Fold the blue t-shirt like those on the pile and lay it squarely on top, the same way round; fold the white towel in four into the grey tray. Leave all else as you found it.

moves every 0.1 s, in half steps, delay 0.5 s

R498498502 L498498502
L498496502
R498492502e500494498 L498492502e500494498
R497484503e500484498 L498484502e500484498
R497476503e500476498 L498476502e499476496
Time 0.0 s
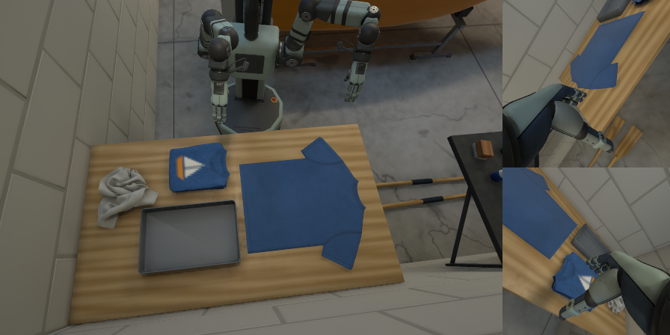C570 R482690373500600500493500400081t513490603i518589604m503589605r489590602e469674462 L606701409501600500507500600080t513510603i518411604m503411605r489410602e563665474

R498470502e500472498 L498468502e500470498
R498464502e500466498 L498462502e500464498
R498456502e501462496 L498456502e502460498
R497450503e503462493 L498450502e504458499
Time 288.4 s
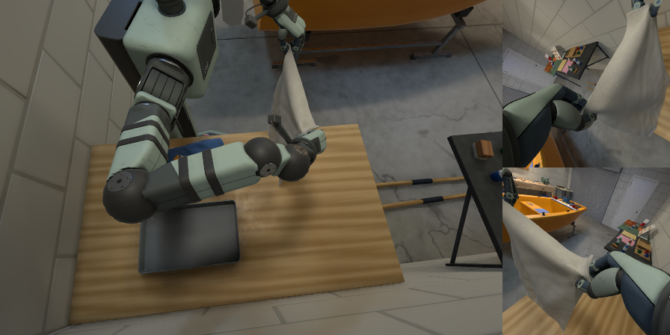C570 R539643321484585551595499531000t513535603i517547606m504545604r490541603e456602273 L533633385500600501403500524000t512465603i517453605m504454605r489459602e504562453

R536516506 L539518508500498502500
R539520508498500498500 L539520508
R537522508 L539524508500500502500
R537522508498500498500 L539524508e531524499
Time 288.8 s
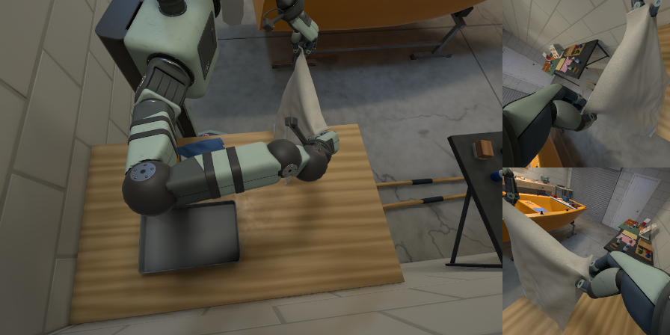C570 R548646322484585551595500531000t513535603i517547606m504545604r490541603e464599275 L542636386498600500403498525000t512465603i517453605m504454605r489459602e509565454

R537522508498500498500 L536522506500500502500
R537522508498500498500 L538522506
R534522507 L538522506498500502500
R534524507498502498500 L537524508
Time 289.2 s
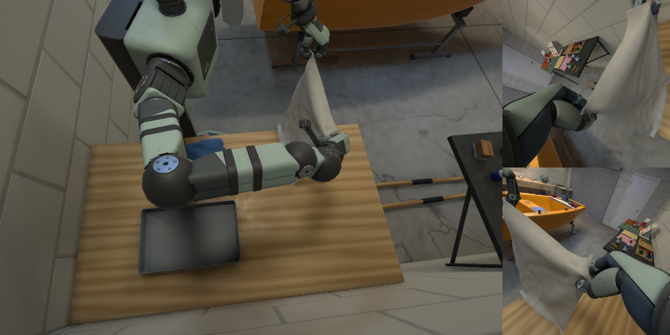C570 R557650323484585550595500531000t513535603i517547606m504545604r490541603e472599278 L551640387496600501403496524000t512465603i517453605m504454605r489459602e514568453

R532524507 L535526508
R532526507497500497500 L532526507500500500500
R532526507497500495500 L530528505
R530528505497500495500 L530528505
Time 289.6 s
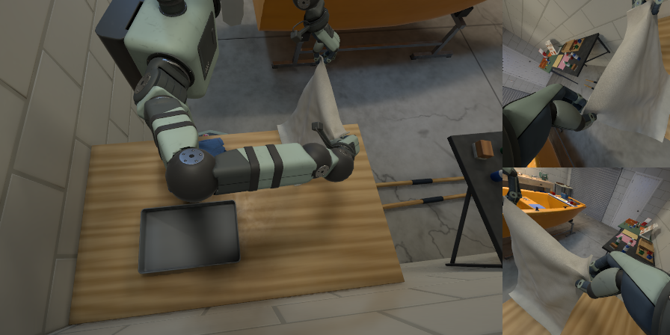C570 R565655324484586549595500531000t513535603i517547606m504545604r490541603e480599281 L559645388494600502403494524000t512465603i517453605m504454605r489459602e519572453

R530526505497500497500 L530526505
R530528505497500497500 L530528505
R530526507497500497500 L532528505
R530528507497502497500 L532530507
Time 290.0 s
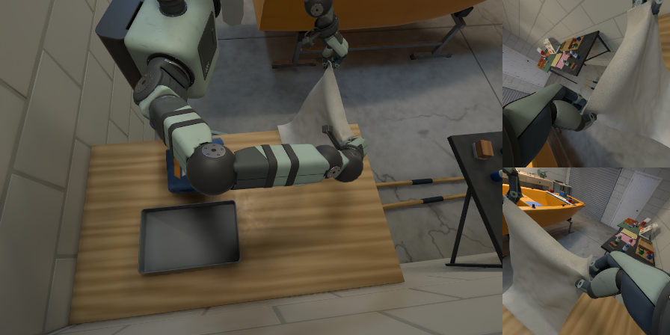C570 R573661325485587547595499531000t513535603i517547606m504545604r490541603e487602285 L568651389493600502403493524000t512465603i517453605m504454605r489459602e524576453

R530532507497502495500 L530534505500500498500
R530540505496500493500 L530540505499500496500
R530542505496500491500 L530544505
R530542505496500491500m500497499 L530544507499500496500
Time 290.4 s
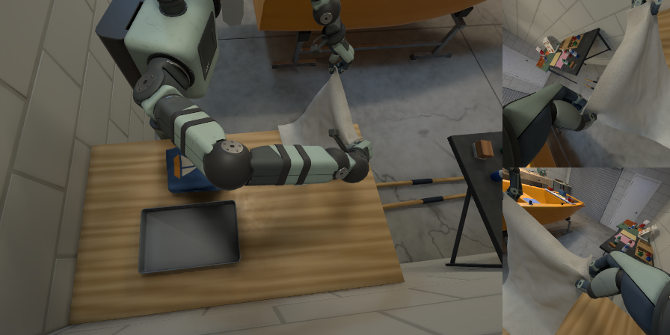C570 R580667325487588546595497531000t513535603i517547606m504545604r490541603e494605288 L574657389493600502403493524000t512465603i517453605m504454605r489459602e528581452

R530542507496502491500 L530542505e525540494
R530544507496502491500 L530542505499500496500
R524540505496500491500 L522540505497500497500
R513538503496498493500r500499500 L513538505497500497500
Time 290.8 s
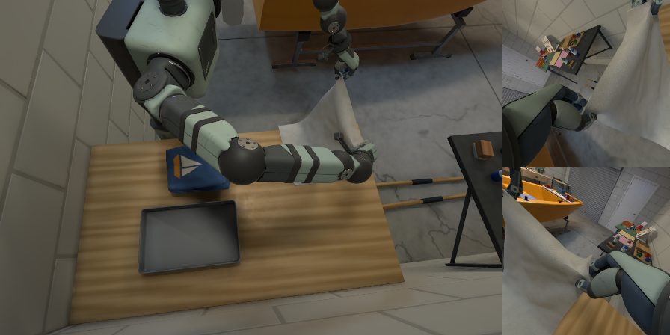C570 R587675326491590544595495531000t513535603i517547606m504545604r490541603e500610292 L582665390494600502403494524000t512465603i517453605m504454605r489459602e532586450

R509534502496498493500 L509536504499500496500
R509536504498498492500 L509536502499500496500
R511536504498498492500 L511536502499498496500
R509534502498498492500 L511534502499498496500
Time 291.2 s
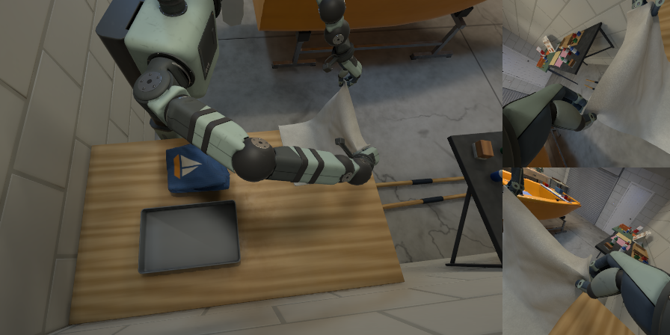C570 R595684327497591541595490531000t513535603i517547606m504545604r490541603e506618296 L589675391496600501403496524000t512465603i517453605m504454605r489459602e536593449

R505520503 L507522503
hold
hold
hold
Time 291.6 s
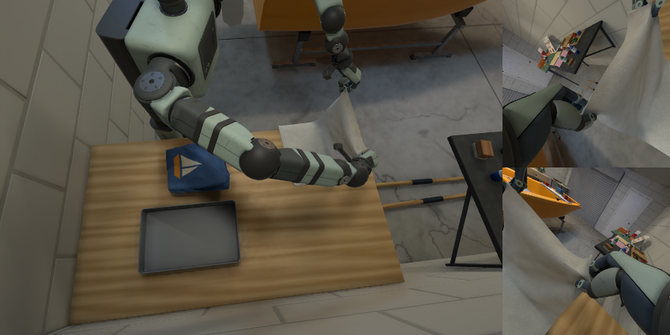C570 R598693327501592539593486532000t513535603i517547606m504545604r490541603e509624299 L592683392499600501403499525000t512465603i517453605m504454605r489459602e539598449

hold
hold
hold
hold
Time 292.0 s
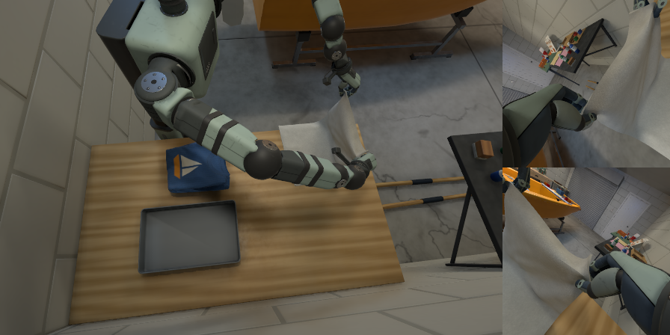C570 R600698328503592538593483533000t513535603i517547606m504545604r490541603e510629300 L594688392500600500403500524000t512465603i517453605m504454605r489459602e540601447

hold
hold
hold
hold
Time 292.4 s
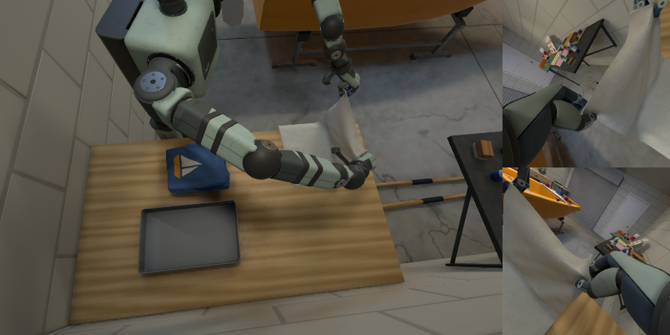C570 R600697328504592538593483533000t513535603i517547606m504545604r490541603e510629300 L594688392500600500403500524000t512465603i517453605m504454605r489459602e540601447

hold
hold
hold
hold
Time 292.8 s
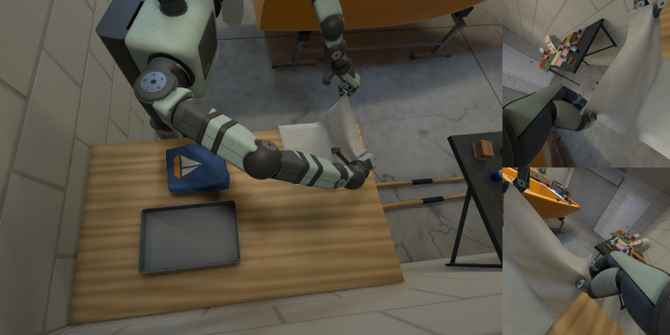C570 R600698328504592538593483533000t513535603i517547606m504545604r490541603e510629300 L594688392500600500403500524000t512465603i517453605m504454605r489459602e540601447

hold
hold
R509514502498500492500 L503516503500502498500
R521530503498500484500 L509536504497502497500
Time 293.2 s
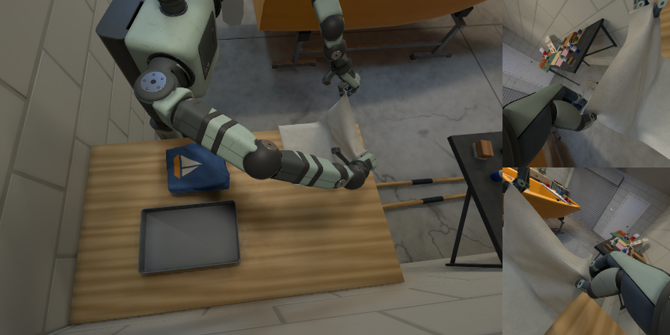C570 R600697328504592538593483533000t513535603i517547606m504545604r490541603e510629300 L594688392500600500403500524000t512465603i517453605m504454605r489459602e540601447

R528540506498500482500 L515546503497500497500
R526538504498500482500 L513544503499500496500
R502528502499494486500 L490534500499502494500
R477518499498488492500 L467522497496504491500
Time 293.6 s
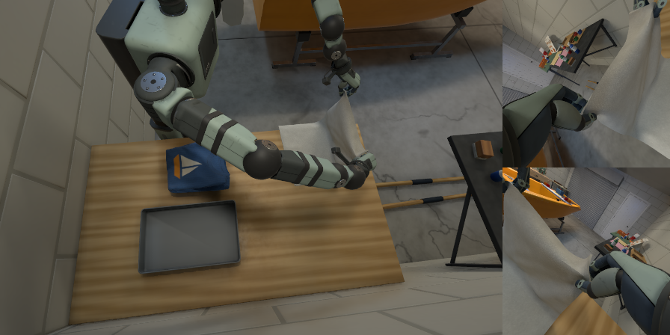C570 R600698328504592538593482533000t513535603i517547606m504545604r490541603e510629300 L594688392501600500403500524000t512465603i517453605m504454605r489459602e540601447

R464510496497484495500 L452518497496504491500
R464510496497484495500 L452518497498504490500
R467514497499482494500 L456522498498504490500
R469516499499482494500 L458522497498506490500e505520503
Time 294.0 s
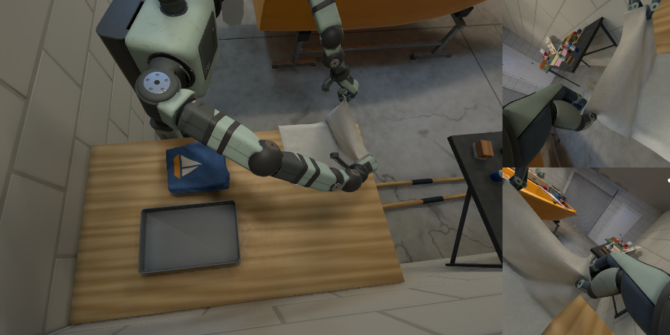C570 R607706328515592537590472534000t513535603i517547606m504545604r490541603e512639306 L597698392503600499403503525000t512465603i517453605m504454605r489459602e542607446

R469518497499486494500 L458526497496506493500
R467520497498488492500i500488495 L458528497496506493500
R465520498498488490500 L458530497496504491500
R467520497500488490500 L458530497496506491500
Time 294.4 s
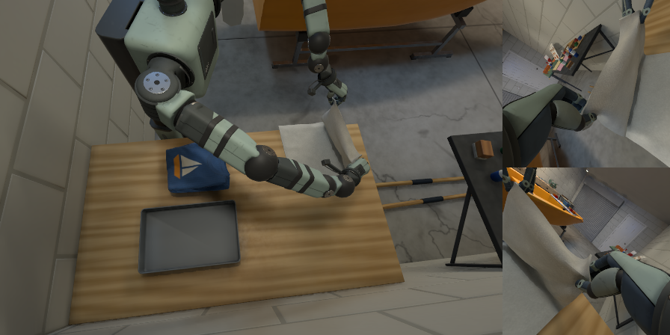C570 R600709327515592537584468545000t513535603i517547606m504545604r490541603e510642303 L588702391510599497405511528000t512465603i517453605m504454605r489459602e543609448

R467522497500488490500 L458532497498506490500
R467524497500488490500 L459532499498506490500i500511496
R469522497500490490500 L460530497496506491500
R469522499500490490500 L460530497496506493500
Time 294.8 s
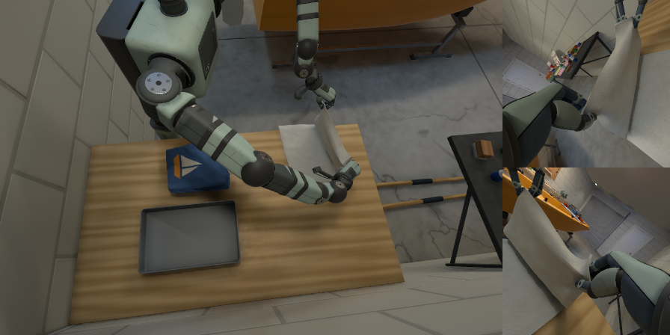C570 R594714326516591537577465554000t514535603i518548606m504545604r490541603e508645300 L580708390516599494407517532000t512465603i517453605m504454605r489459602e543612448

R469524499500488490500 L463532498496506491500
R471526498500488490500 L465536498496506491500
R473526498500488492500 L469536499496506491500
R475524499502488489500 L471534500495506489500
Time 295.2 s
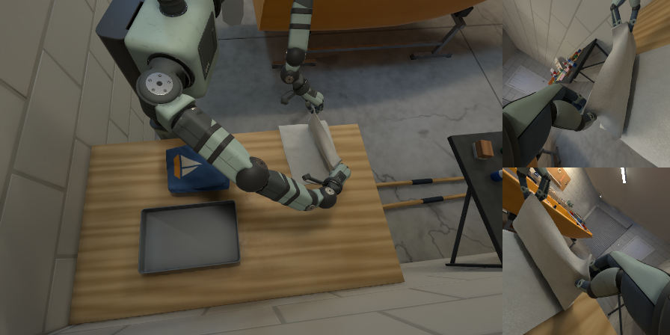C570 R588719325519590539569460560000t514535603i518548606m504545604r490541603e505648298 L572715389523597491410524535000t512465603i517453605m504454605r489459602e544618446

R473526500502488489500 L471534500495506489500
R473524500502488489500 L471532498496506491500
R482514500 L482518500
L492506502
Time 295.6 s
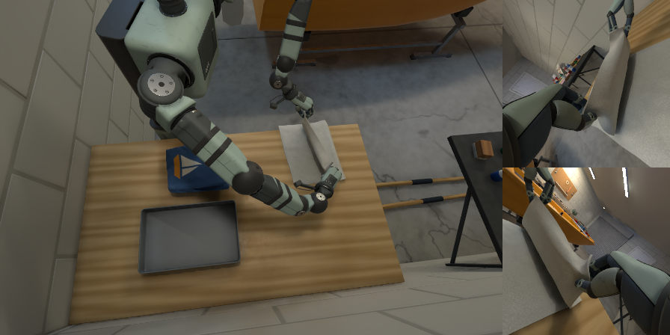C570 R582725324523589540560455566000t514535603i518548606m504545604r490541603e502654298 L565722388528595487413531538000t512465603i518454606m504454605r489459602e545623441

hold
hold
hold
hold
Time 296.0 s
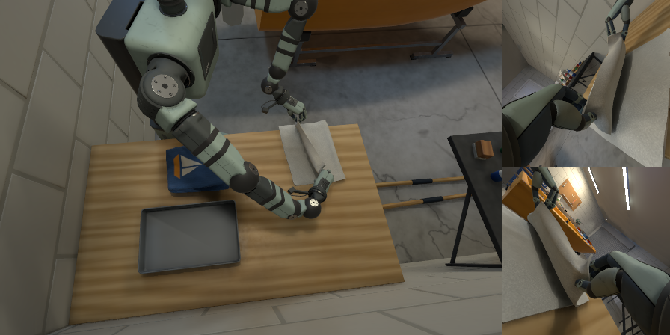C570 R578731324525586543551450570000t515535603i518548606m504545604r490541603e499664301 L560729387534592483417538541000t512465603i518454606m504454605r489459602e543628428

R497494503
R497494505
hold
R495496505
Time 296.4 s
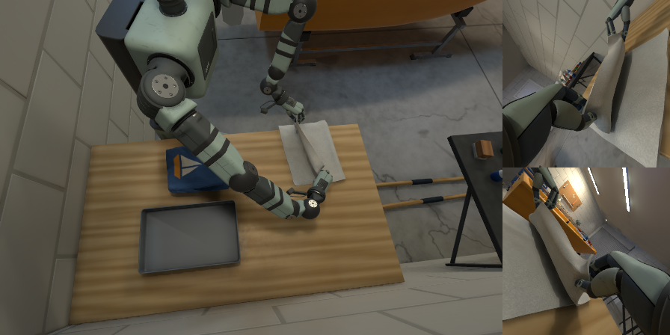C570 R578731324525586543551450570000t515535603i518548606m504545604r490541603e499665302 L559730388535592483417539541000t512465603i518454606m504454605r489459602e543629427

hold
hold
hold
hold
hold
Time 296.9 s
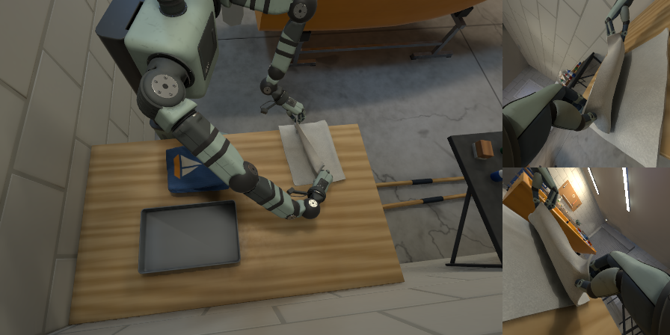C570 R578730324526586543551450570000t515535603i518548606m504545604r490541603e499665302 L559730387535592483417538541000t512465603i518454606m504454605r489459602e543629427

hold
R488504501499500496500 L490508502499500494500
R480512501500500490500 L482516500498500490500
R477516499499500488500 L477520497495500489500
R477514499499498488500 L477520499495498489500
R477514499501498487500 L478520501497498488500
R478516501501500487500 L478520501497500488500
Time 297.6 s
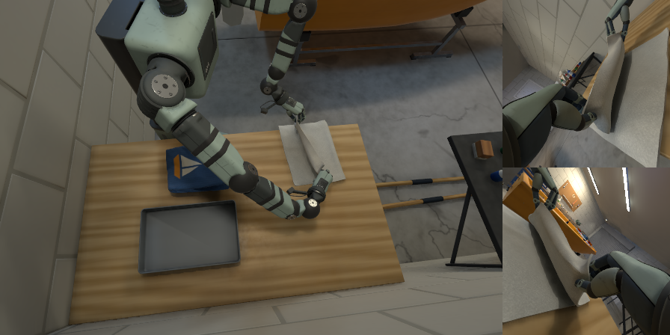C570 R578730324525586543551450570000t515535603i518548606m504545604r490541603e499664301 L559730387535592483417538541000t512465603i518454606m504454605r489459602e543629427

R478516503501500487500 L480520501497500488500
R478514501499500488500 L477520499498500490500
R478516501499500488500 L475520499498500490500
R480514501500500490500 L477518499498500490500
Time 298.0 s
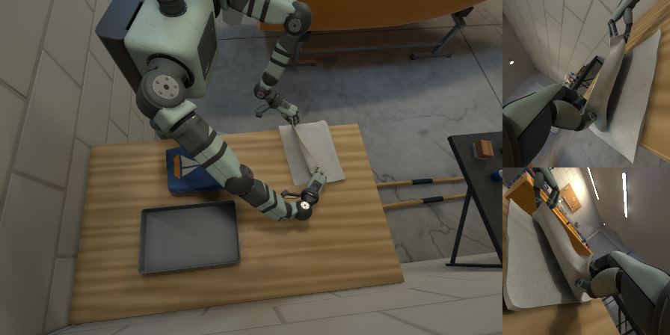C570 R574734323533584543546446571000t515535603i518548606m504545604r490541603e496667301 L555734387542589481421546539000t512465603i518454606m504454605r489459602e541636421

R486508503501500494500 L485512499498500492500
L494504501
hold
hold
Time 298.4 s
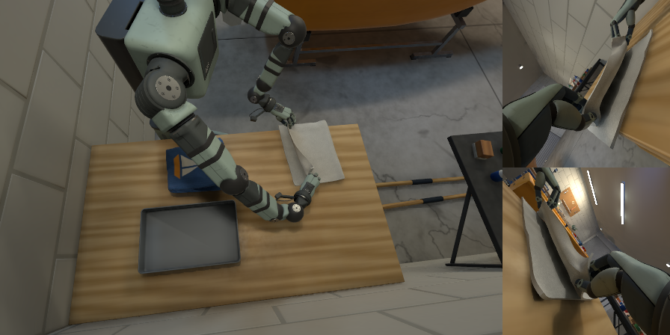C570 R570738323540581544541442570000t515535603i518548606m504545604r490541603e492673302 L551738386549585479425553539000t512465603i518454606m504454604r489459602e538644418

hold
hold
hold
hold
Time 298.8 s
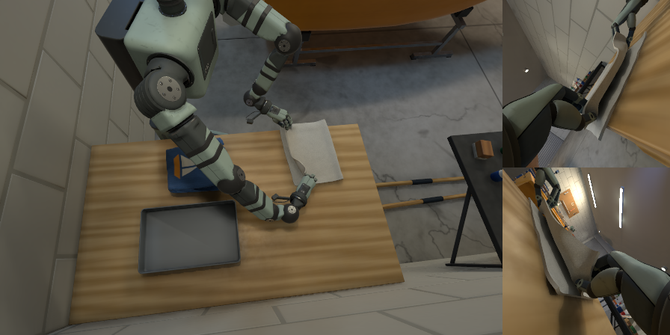C570 R568740323543579544538440570000t515535603i518548606m504545604r490541603e490676304 L549741386553582478427557538000t512465603i518454606m504454604r489459602e535650416

hold
hold
hold
L499498504
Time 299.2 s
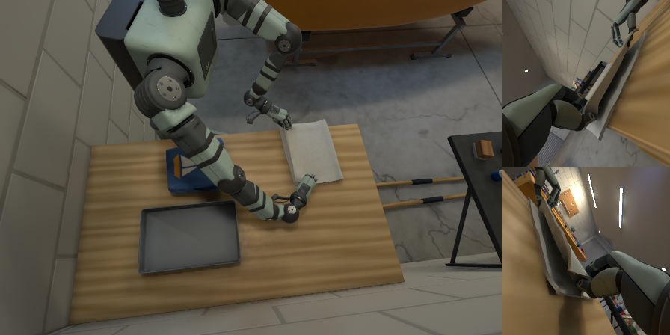C570 R568740323543579544538440570000t515535603i518548606m504545604r490541603e490676304 L549741386553582478427557538000t512465603i518454606m504454604r489459602e535650416

hold
hold
hold
hold
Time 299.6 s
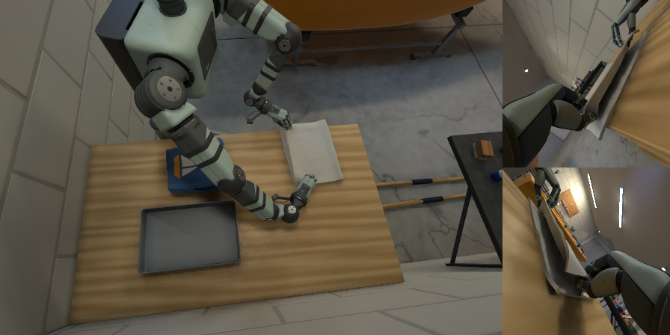C570 R568740323543579544538440570000t515535603i518548606m504545604r490541603e490676304 L549741386553582479427557538000t512465603i518454606m504454604r489459602e535650416

hold
hold
hold
R496496501t500509496i499490496m500499499r500502500 L498498502t501490496i499508497m500503499r500499500
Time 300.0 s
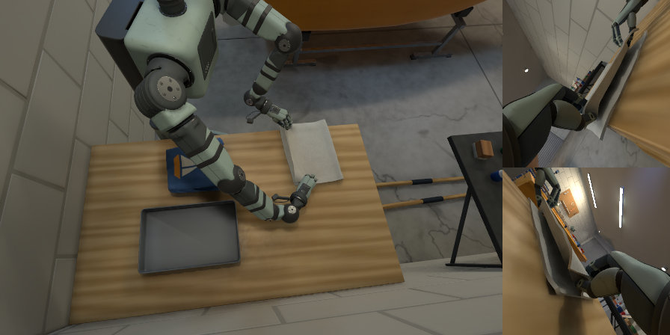C570 R568740323543579544538440570000t515535603i518548606m504545604r490541603e490676304 L549740386553582479427557538000t512465603i518454606m504454604r489459602e535650416

R496494501t499499500i499498499m500504501r500506500 L497496503t501500500i499500499m500498500r500493501
R498494500t498495501i499500499r500505499 Lt500504501i500499500m500498501r500493500
R498494500t498491501i499504499m500507501r500509500 L496496501t500509501i500495499m500494500r501493500
R498494502t498493501i500502499m500503500r500505500 L496496501500500502500t500507501i500498499m500497500
R497492503t499493501i500505500m500504501r500507500 L497496503t500507500i500495499m500495500r500494500
R497494503t500493500i500506500m500506500r500508500 L498496502t500507500i500494500m500494500r500492500
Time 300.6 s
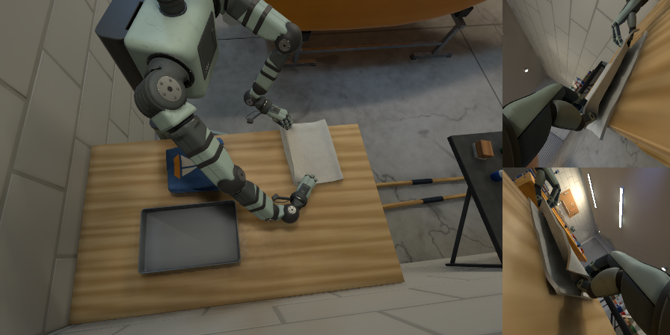C570 R568740322543579544538440570000t515535603i518548606m504545604r490541603e490676303 L549740386553582478427557538000t512465603i518453606m504454605r489459602e535650416

R496496501t500493500i500508500m500508500r500508500 Lt500508500i500492500m500492500r500492500
Rr500507500 Lr500493500
hold
hold
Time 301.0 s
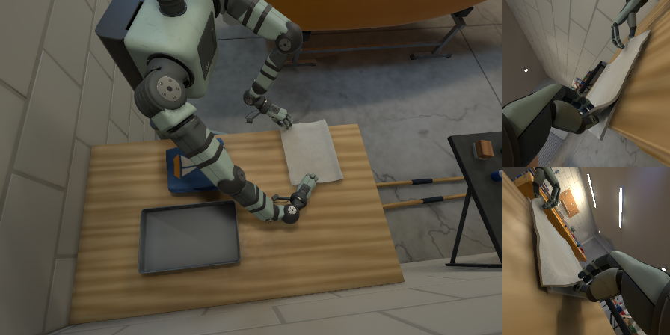C570 R568739322543579544538440570011t513528604i518551605m504551605r490550602e490676303 L548740386552583479427556539009t512472604i518450605m503450605r490451602e536649416

R497496495t500499500r500501500 L487498505m500499500r500499500
R494496485t500498500i500501500m500501500r500501500 L475498508t500502500i500498500m500498500r500498500
R493496479r500501500 L471498509r500499500
R493496479t500498500i500502500m500502500r500502500 L473498508r500498500
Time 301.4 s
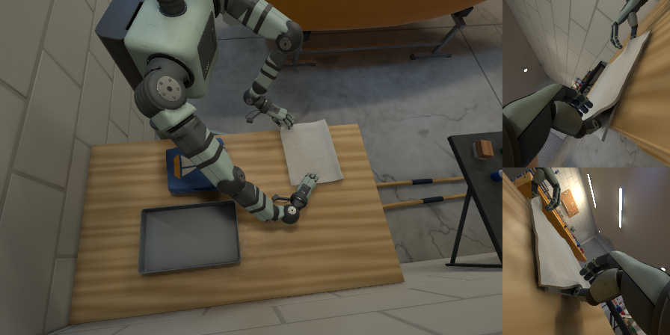C570 R568739322543579544538440570025t512521604i518558605m504558605r490558602e490675302 L548739386552583479427556539025t512479604i518442605m503442605r490442602e536648416

R495496479 L474498510500500498500r500499500
R496492481498500498500t500498500i500502500m500502500r500502500 L476496510t500502500i500498500m500498500r500498500
R495474487498506500500e491472459 L484480512500500502500
R488454494500512502500e484434420 L495464515499502506500
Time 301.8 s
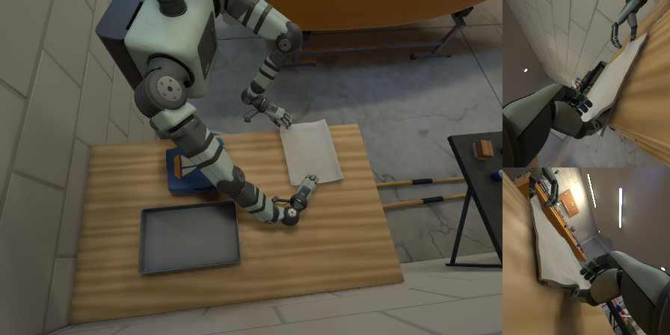C570 R567739319543579544538440570028t512519604i518559605m504559605r490560602e490676303 L545739387552583479427556539028t512481604i518440605m503440605r490440602e536649416

R481446496503516503500t501498500i500502500m500502500r500502500 L500456516500502508500t501502500i500499500m500498500r500499500
R477446497503520505500 L500454516500502508500i500498500r500498500
R475456516501524506500t500498500r500502500 L506464515499502506500
R472468539502528508500 L511476514501502506500t500502500m500499500
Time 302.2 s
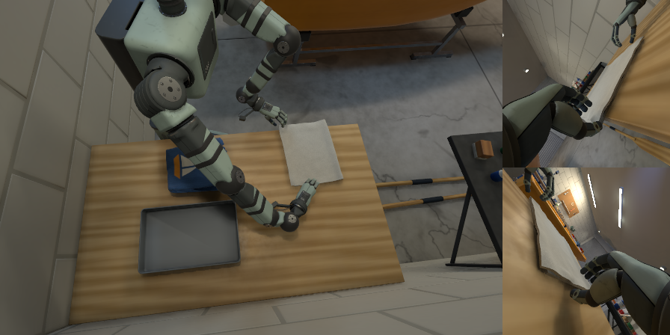C570 R567739315543579544538440570031t512518604i518561605m504561605r490562602e490676303 L541739388552583479427556539030t512482604i518439605m503439605r490438602e535651415

R469474552502530508500t500498500i500501500m500501500r500501500 L513484513m500499500r500499500
R467474555502532508500 L515484513499500504500t500502500i500499500m500499500r500499500
R467474555502532508500t500498500i500502500m500502500r500501500 L515484511499502506500m500499500r500499500
R467476553502532508500r500501500 L512484509m500499500r500499500
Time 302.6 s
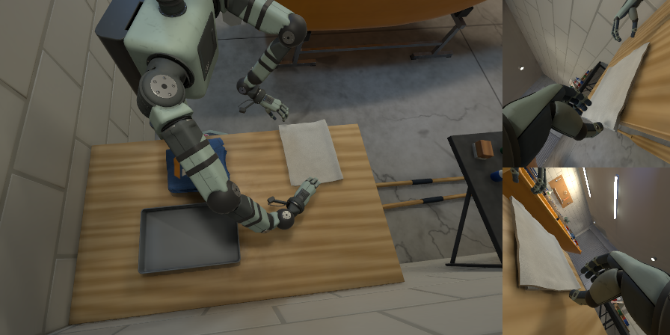C570 R564728313547580538549441564035t513516604i518563605m504563605r489564602e487659286 L540730391547585478424552540035t513484604i518437605m503437605r490436602e537641415

R467486555502530508500 L513488511500502502500
R468496559502528508500 L513494511
R467504561501528506500 L511496514
R467506563499528506500 L511496514
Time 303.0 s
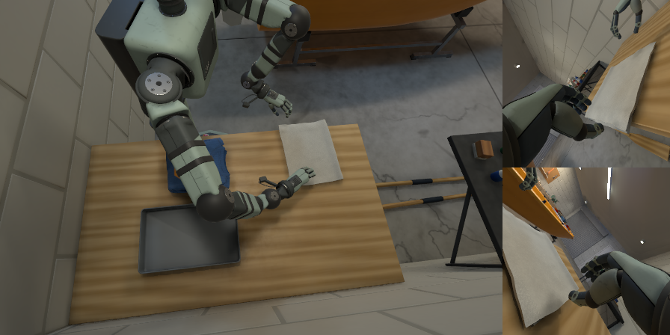C570 R558723323550582528566443550038t513514604i518564605m504564605r489565602e483645279 L543726394544587478423549540038t513486604i518436605m503436605r489435602e538634415

R467506561499528506500 L511498514
R465504561501526506500e517564537 L511498512
R467506561501526506500e515576548 L511496512
R466506559501528506500e511586559 L511496512
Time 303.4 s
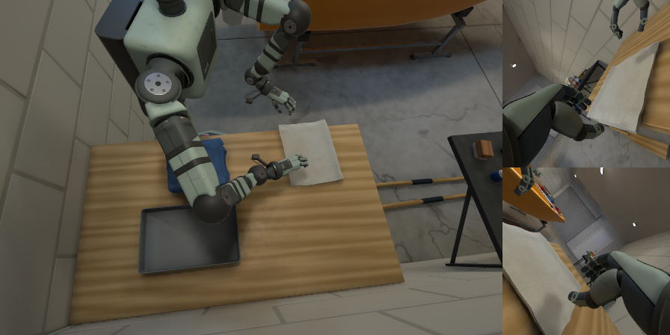C570 R551721334550585518578447533040t512513604i518565605m504566605r489565602e482644278 L546724396542588478422547542039t513486604i518435605m503435605r489435602e537629413

R474504541501520504500e502566547 L508498508
R488502517e499530521
Re503504503
R500500500500500500500
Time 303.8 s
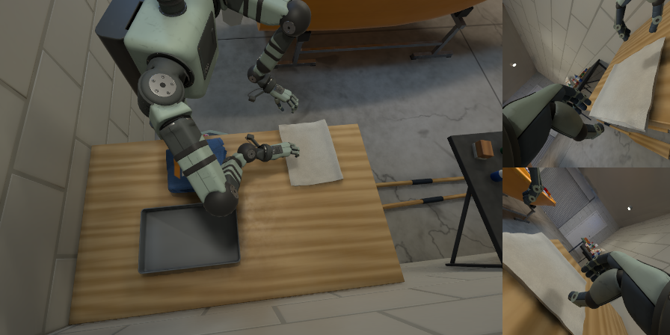C570 R544722346549587508585451516040t512513604i518565605m504566605r489565602e486655283 L549724398542588478422547542039t513486604i518435605m503435605r489435602e536628411

L498498502
R498498502
hold
B500503498
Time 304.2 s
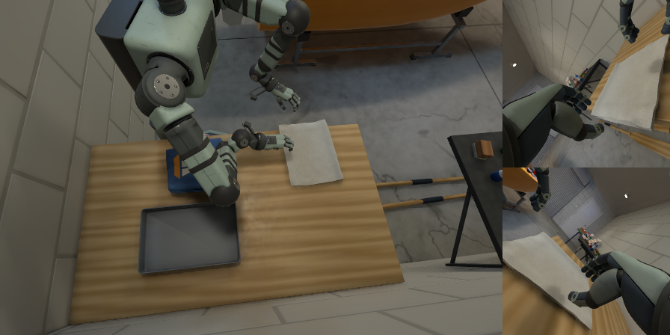C570 R540723353547588503588453506040t512513604i518565605m504566605r489565602e487668292 L551723399542588478422547542039t513486604i518435605m503435605r489435602e536627410

B500508492
L498500502 B500514485
B500521477
B500528471
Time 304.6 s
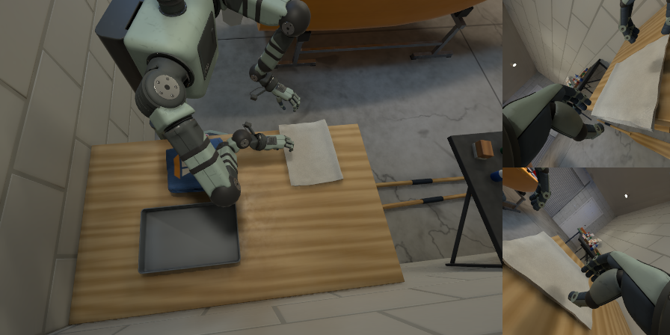C570 R541723353547588503588453506040t512513604i518565605m504566605r489565602e487668292 L551723399542588478422547542039t513486604i518435605m503435605r489435602e536627410

B500534465
B500540458
B500546452
B500551447
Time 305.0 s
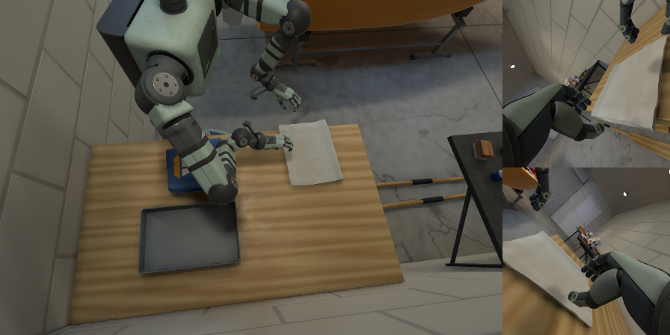C570 R540723354547588502588453504040t512513604i518565605m504566605r489565602e485668294 L551723400541588477424547544039t513486604i518435605m503435605r489435602e537627411

B501555442
B502559438
B502563434
B502566431
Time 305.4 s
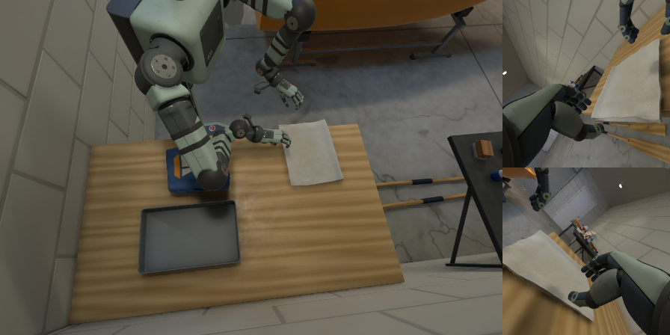C570 R538723358547588497588453494040t512513604i518565605m504566605r489565602e478668304 L554723403538588472429547552039t513486604i518435605m503435605r489435602e541627414

B502569427
B503571425
B503573424
B503574423
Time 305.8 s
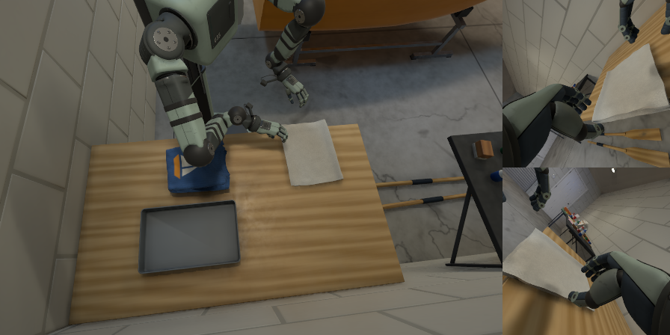C570 R536723365546588489586453478040t512513604i518565605m504566605r489565602e468668322 L560723406533588466439547564039t513486604i518435605m503435605r489435602e548627420

B503574422
B503572424
B502572424
B502571426
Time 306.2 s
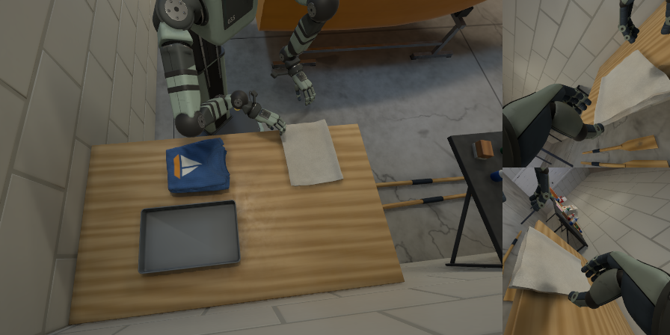C570 R535723373543588480580453463040t512513604i518565605m504566605r489565602e459668347 L567723409526588460453547574039t513486604i518435605m503435605r489435602e559627425

B502569429
B502565432
B502561435
B502558439
